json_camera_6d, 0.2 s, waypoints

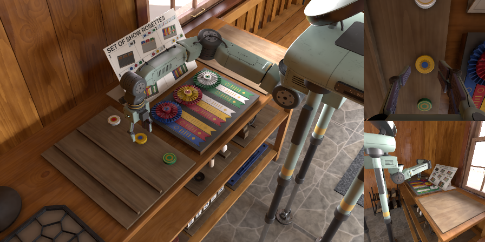R -164 42 1447, 1 69 72, 65 -55 52, 64. Base. Camera 1132, 0 -69 -72
{"arm": {"position": [-0.164, 0.042, 1.447], "rotation": [-0.760, -0.466, 0.453, 0.650, -0.551, 0.524], "gripper": 0.064}, "base": [0.000, 0.000, 0.000]}

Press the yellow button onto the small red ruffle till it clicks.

{"arm": {"position": [-0.163, 0.043, 1.448], "rotation": [-0.764, -0.468, 0.445, 0.646, -0.554, 0.526], "gripper": 0.064}, "base": [0.000, -0.001, 0.000]}
